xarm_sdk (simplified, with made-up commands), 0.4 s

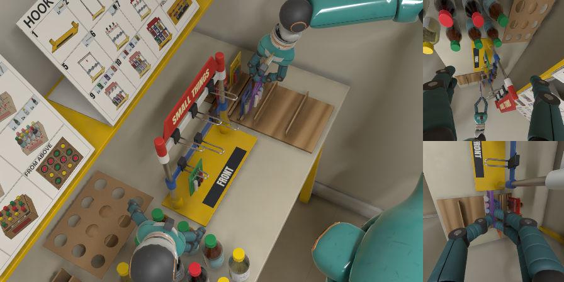R 490 -374 236, 28 6 -96, 96 0 28, 0, tips 0 -8 145, 12 7 147, -12 7 146. L 481 94 302, 36 -54 -76, 93 12 35, 126, tips 0 75 145, 12 -74 147, -12 -74 147. Base. Camera 171 353 1208, 30 -44 -85, -88 -48 -6
right.set_servo_cartesian([490.2, -374.4, 236.3, 163.6, -3.5, 90.8])
right.set_gripper_position(0)
right.move_thumb(0.0, -7.8, 145.0)
right.move_index(11.5, 7.1, 146.5)
right.move_middle(-11.5, 6.7, 146.4)
left.set_servo_cartesian([481.1, 94.3, 302.5, 155.4, 32.9, 83.5])
left.set_gripper_position(850)
left.move_thumb(0.0, 75.1, 145.4)
left.move_index(11.5, -74.0, 146.6)
left.move_middle(-11.5, -74.0, 146.6)
base.move(0.0, 0.0, 0.0)

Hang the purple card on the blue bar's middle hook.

right.set_servo_cartesian([459.7, -291.2, 191.7, 163.1, -3.9, 90.8])
right.move_thumb(0.0, 7.4, 137.1)
right.move_index(11.5, -4.9, 141.4)
right.move_middle(-11.5, -5.0, 140.7)
left.set_servo_cartesian([481.3, 94.4, 302.7, 155.4, 32.9, 83.5])
base.move(0.2, 0.0, 0.0)
